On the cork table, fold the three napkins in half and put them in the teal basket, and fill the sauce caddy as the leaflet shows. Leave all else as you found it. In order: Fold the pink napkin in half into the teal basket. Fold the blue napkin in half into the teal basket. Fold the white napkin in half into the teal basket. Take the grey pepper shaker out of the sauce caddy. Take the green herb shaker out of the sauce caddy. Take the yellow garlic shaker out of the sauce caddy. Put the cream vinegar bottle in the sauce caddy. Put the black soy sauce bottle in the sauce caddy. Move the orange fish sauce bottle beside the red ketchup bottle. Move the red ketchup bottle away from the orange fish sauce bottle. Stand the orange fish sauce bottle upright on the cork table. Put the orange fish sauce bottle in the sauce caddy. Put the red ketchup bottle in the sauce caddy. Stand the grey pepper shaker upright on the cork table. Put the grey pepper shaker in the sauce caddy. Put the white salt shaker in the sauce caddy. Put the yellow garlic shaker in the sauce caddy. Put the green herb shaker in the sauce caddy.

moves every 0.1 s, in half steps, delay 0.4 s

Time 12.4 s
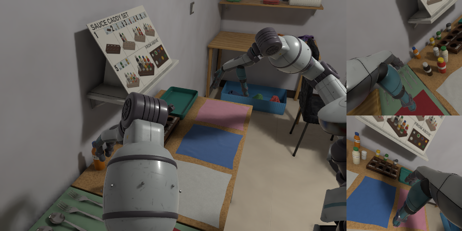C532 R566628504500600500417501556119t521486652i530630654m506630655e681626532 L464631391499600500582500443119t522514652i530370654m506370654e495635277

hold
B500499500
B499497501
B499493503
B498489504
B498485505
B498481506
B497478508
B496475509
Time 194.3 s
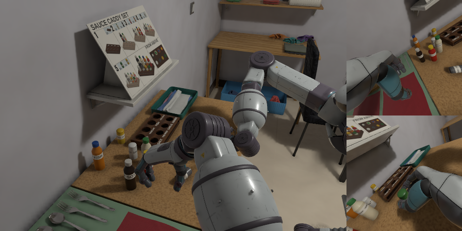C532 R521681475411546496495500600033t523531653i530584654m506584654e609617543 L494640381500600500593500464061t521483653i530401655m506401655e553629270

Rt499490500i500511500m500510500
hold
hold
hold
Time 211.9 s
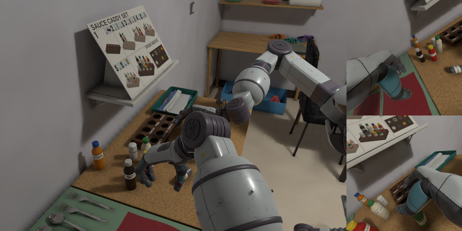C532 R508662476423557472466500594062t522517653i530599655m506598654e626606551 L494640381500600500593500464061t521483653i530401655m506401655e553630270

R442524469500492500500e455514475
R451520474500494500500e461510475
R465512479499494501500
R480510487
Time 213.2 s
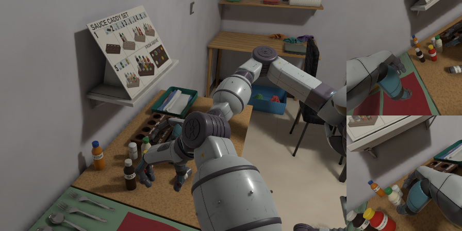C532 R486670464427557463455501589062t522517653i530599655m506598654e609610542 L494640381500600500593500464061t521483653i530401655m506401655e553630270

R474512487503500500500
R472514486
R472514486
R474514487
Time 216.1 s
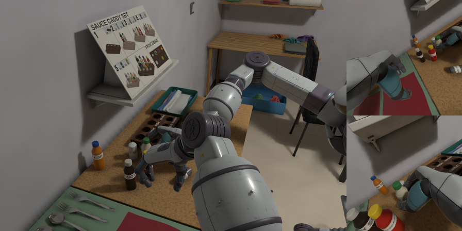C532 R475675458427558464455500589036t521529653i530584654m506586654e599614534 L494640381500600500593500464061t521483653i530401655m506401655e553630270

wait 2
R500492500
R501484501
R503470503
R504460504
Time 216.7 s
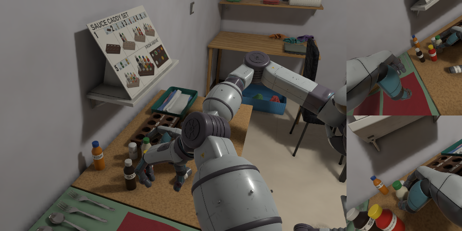C532 R475675458427558464455500589035t521529653i530584654m506586654e599614534 L494640381500600500593500464061t521483653i530401655m506401655e553630270

R504448504e514466502
R505442507
R505446515
R507460528
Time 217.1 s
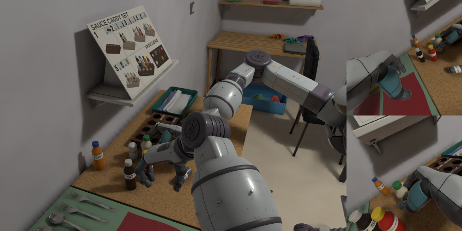C532 R476669459427558464455500589035t521529653i530584654m506586654e600611534 L494640381500600500593500464061t521483653i530401655m506401655e553630270

R506476544500502500500
R508488553500504500500e532494524
R509494559500504500500e532498524
R509494559500504500500e535500527
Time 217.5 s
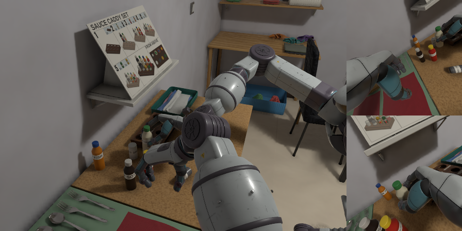C532 R477660462427558464455500589035t521529653i530584654m506586654e604605536 L494640381500600500593500464061t521483653i530401655m506401655e553629270

R509496562500504500500e535502527
R506498562500504500500e534504525
R500498562e531506523
R494500560500502500500e525504517
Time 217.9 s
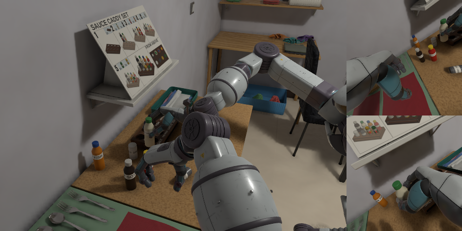C532 R478658473426557466458500591035t521529653i530584654m506586654e611605541 L494640381500600500593500464061t521483653i530401655m506401655e553630270

R487500559
R483500557
R480504560
R479504559
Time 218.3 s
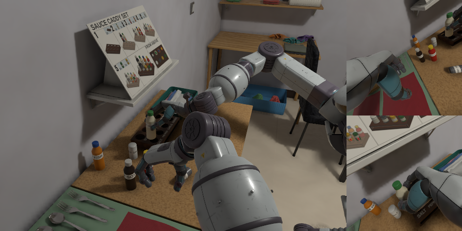C532 R478658487425557467460500591035t521529653i530584654m506586654e617606546 L494640381500600500593500464061t521483653i530401655m506401655e553630270

R477504558
R479504556e509502505
R482512546e503504503
R489520530e500510503
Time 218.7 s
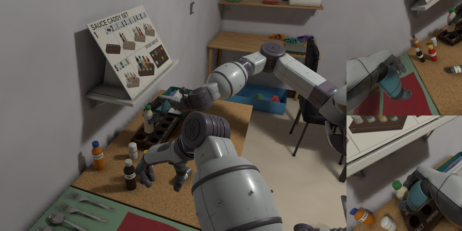C532 R474659498425557467460500591035t521529653i530584654m506586654e621608549 L494640381500600500593500464061t521483653i530401655m506401655e553630270

R494522516e496514502
R498518509e496514502
hold
hold
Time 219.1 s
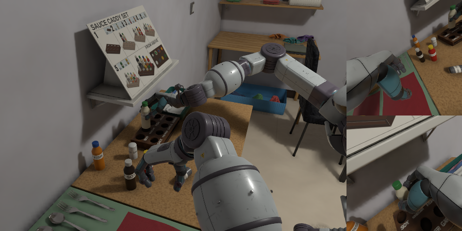C532 R471661507425557467459500591035t521529653i530584654m506586654e621610550 L494640381500600500593500464061t521483653i530401655m506401655e553630270

R501500499
hold
hold
R501500499
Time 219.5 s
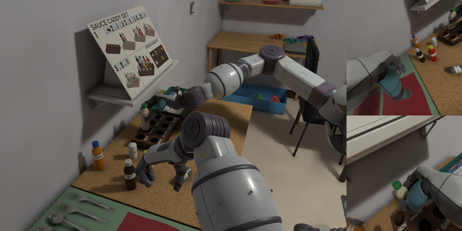C532 R470663508425557467460500592035t521529653i530584654m506586654e621611550 L494640381500600500593500464061t521483653i530401655m506401655e553629270

R503502500
R503506500
R501508499
R500510500
R500508500
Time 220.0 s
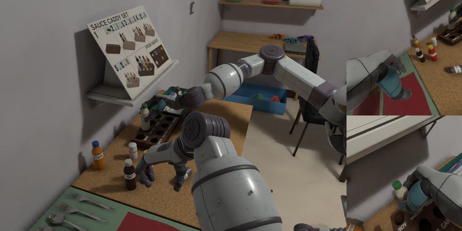C532 R470664508425557467460500592035t521529653i530584654m506586654e621612550 L494640381500600500593500464061t521483653i530401655m506401655e553629270

R500508500
R501508499
R500510500
R500510500
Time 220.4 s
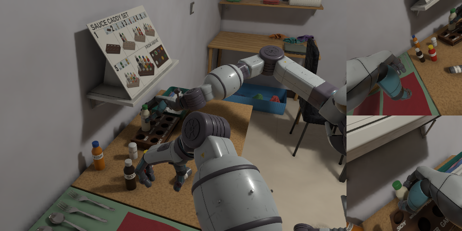C532 R471666508425557467460500592035t521529653i530584654m506586654e621613550 L494640381500600500593500464061t521483653i530401655m506401655e553629270

R500510500
R500508500
R501508501
R500508500
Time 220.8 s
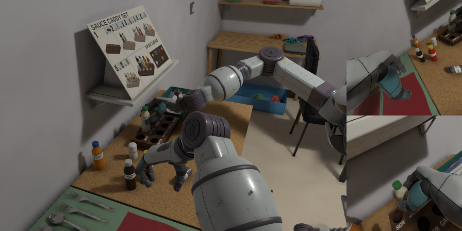C532 R471668508425557467460500592035t521529653i530584654m506586654e621614550 L494640381500600500593500464061t521483653i530401655m506401655e553629270

R500510500
R500508500
R500508500
R501508499
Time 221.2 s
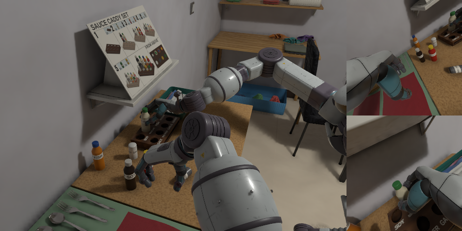C532 R471670508425557467460500592035t521529653i530584654m506586654e621615551 L494640381500600500593500464061t521483653i530401655m506401655e553629270

R501510499
R503512500
R500498500
hold
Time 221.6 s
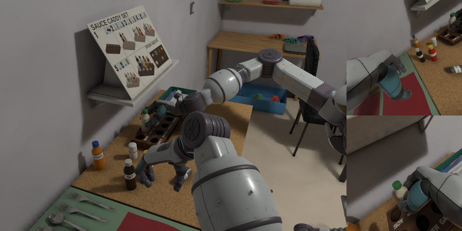C532 R470671508425557467460500592035t522529653i530584655m506586654e620616551 L494640381500600500593500464061t521483653i530401655m506401655e553629270

hold
hold
hold
hold
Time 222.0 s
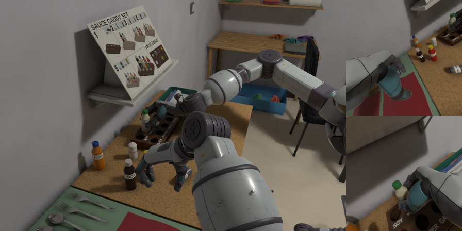C532 R471671508425557467460500592035t522529653i530584655m506585654e620617551 L494640381500600500593500464061t521483653i530401655m506401655e553629270

R501500501
R501504501
R500506500
R500508500
R500512500
R500500500
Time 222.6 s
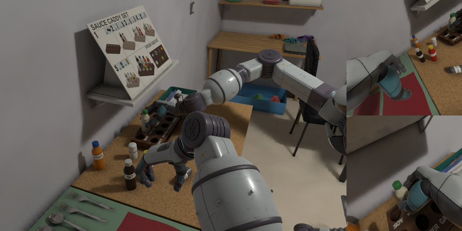C532 R471671508425557467460500592035t522529653i530584655m506585654e620617551 L494640381500600500593500464061t521483653i530401655m506401655e553629270

hold
hold
hold
hold
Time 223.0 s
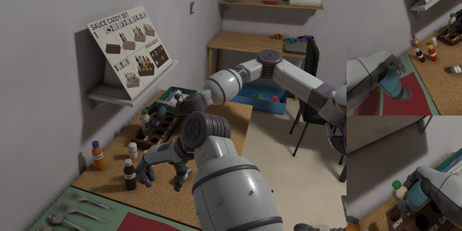C532 R471672508425557467460499592035t523529653i530584655m506585654e620617551 L494640381500600500593500464061t521483653i530401655m506401655e553629270

hold
Rt501513498i499490498m501495499
Rt500503500i500498500m500499500
Rt500499500i500501500m500501500
hold
Ri500501500m500501500
Rt500499500i500501500m500501500
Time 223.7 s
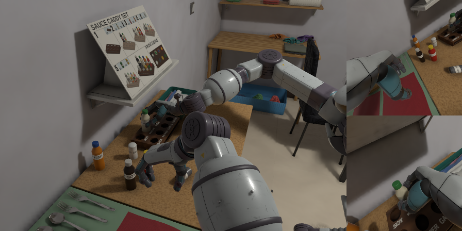C532 R471672508425557467460500592039t522527653i530586655m506587654e620617551 L494640381500600500593500464061t521483653i530401655m506401655e553629270

Rt500497500i500504500m500504500
Rt500492500i500510500m500508500
Rt499491500i500510500m500509500
Rt499494500
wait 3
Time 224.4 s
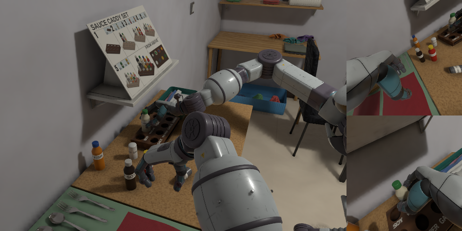C532 R471672508425557467460500592056t522520653i530596655m506595655e620617551 L494640381500600500593500464061t521483653i530401655m506401655e553629270

hold
R501500501 L497502500503498500500
R503500503 L494502503506496500500
R507498504 L490506505511494499500
R512496505 L485508508517492499500
R515496508 L481512507521488498500
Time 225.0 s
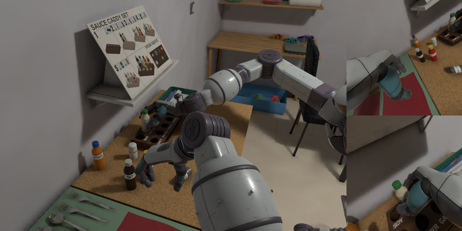C532 R471672508425557467460500592058t521518653i530597655m506597655e620617551 L494640381500600500593500464061t521483653i530401655m506401655e553630269

R516496506 L478514510524486497500
R516496506 L476514511525486499500
R517496508 L476516511525486499500
R518494510 L476516508525484499500
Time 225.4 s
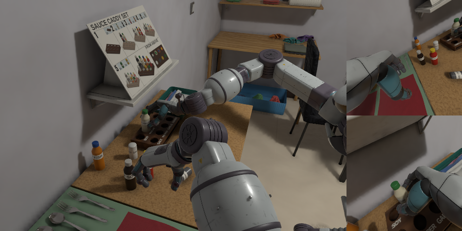C532 R473671509425557467460500592058t521518653i530597655m506597655e623617552 L491642383501599513596503471061t521483653i530401655m506401655e554632268

R519494509 L478518510525484499500
R519494506 L478518510525486499500
R520494508 L478520510524486500500
R520490510 L476524508524486500500
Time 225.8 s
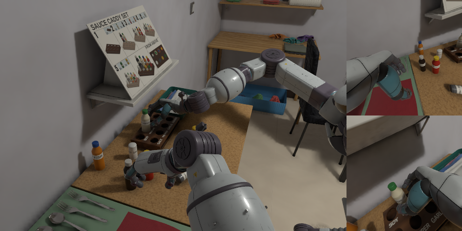C532 R477670511425557467460500592058t521518653i530597655m506597655e626617554 L486645386500595530598506482061t521483653i530401655m506401655e557635265

R520490510e524486509 L478526510525486499500
R522488509e523486507 L478528510525484499500
R523488510 L478528510527484500500
R525490512 L478530510525486499500
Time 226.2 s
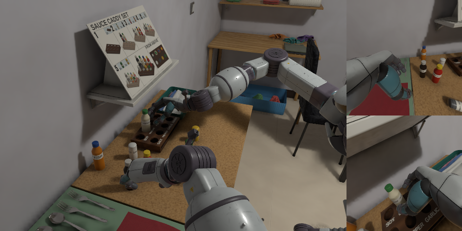C532 R481668513425557467460500592058t521518653i530597655m506597655e630617556 L481649389497589546600507493061t521483653i530401655m506401655e559638263

R523488510 L478530510525486499500
R525488512 L478530512525484499500e507510495
R528488514 L477532517525484499500
R536486519 L477532525523488499500
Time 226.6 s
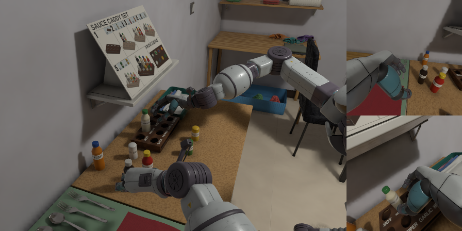C532 R486666515425557467460500592058t521518653i530597655m506597655e635615558 L476654391492579561600506505061t521483653i530401655m506401655e562642261

R545488528 L476538535520490499500
R555484534 L474538547517490499500
R561484539 L476540554516490501500
R558484537 L477536552514490499500
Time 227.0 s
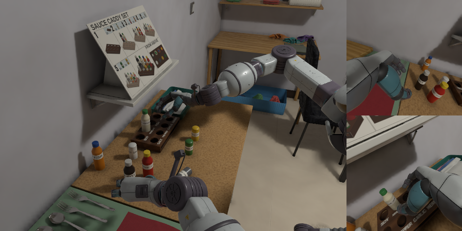C532 R491664517425557467460500592058t521518653i530597655m506597655e642614560 L472659395487569571599503514061t521483653i530401655m506401655e562645261

R550486532e562522515 L481530545511492499500
R535488524e546522512 L485522532508494500500e480514522
R522496515 L491516519e488508513
R510496507 L495506509503498500500
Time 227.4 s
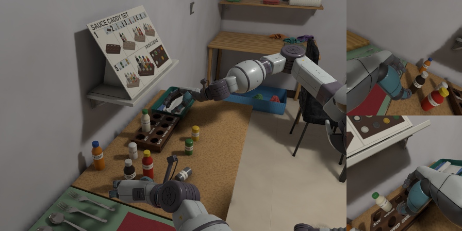C532 R504660525425557467460500592058t521518653i530597655m506597655e657616564 L466667406483560578598500522061t521483653i530401655m506401655e556651268

hold
hold
hold
L500500503
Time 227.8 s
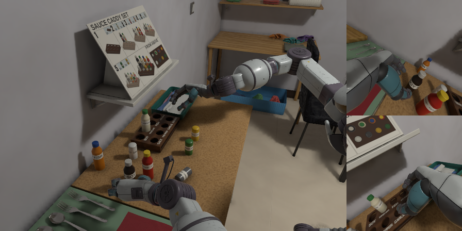C532 R508659528425557467460500591058t521518653i530597655m506597655e663619566 L464670410481558579597500523061t521483653i530401655m506401655e553654271

L499502507
L498506514
L497508521
L496510529
L495512533499500501500
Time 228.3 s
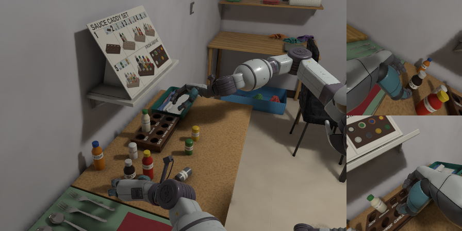C532 R508659528425557467460500591058t521518653i530597655m506597655e664619566 L464670411481557580597499523061t521483653i530401655m506401655e552654272

L495512533
L496512531
L496510529501498501500
L496508526e487506520
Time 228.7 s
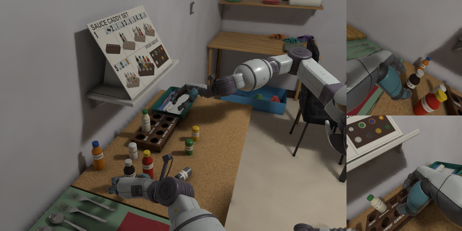C532 R508659528425557467460500591058t521518653i530597655m506597655e664619566 L463671415481558580597499523061t521483653i530401655m506401655e549657276

L497506519
L498502511
hold
hold
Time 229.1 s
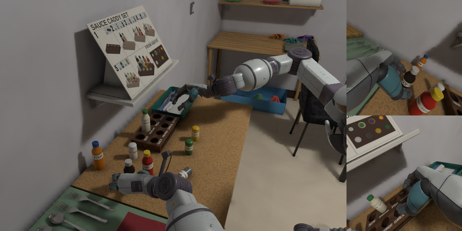C532 R508659528425557467460500591058t521518653i530597655m506597655e664619566 L462674421480557580597500524061t521483653i530401655m506401655e546659281

hold
Lt500495500i500504500m500504500
Lt500494500i500505500m500505500
Lt500494500i500506500m500506500
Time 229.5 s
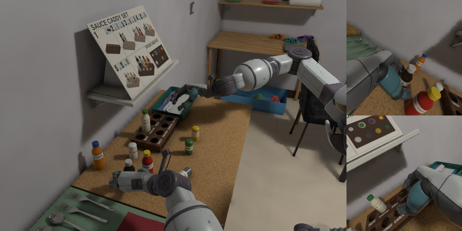C532 R508659528425557467460500591058t521518653i530597655m506597655e664619566 L462674423480557580597500524061t521483653i530401655m506401655e545659282

Lt500496500i500506500m500506500
Lt500496500i500507500m500506500
Li500507500m500506500
Lt500496500i500507500m500506500
Lt500496500i500507500m500506500
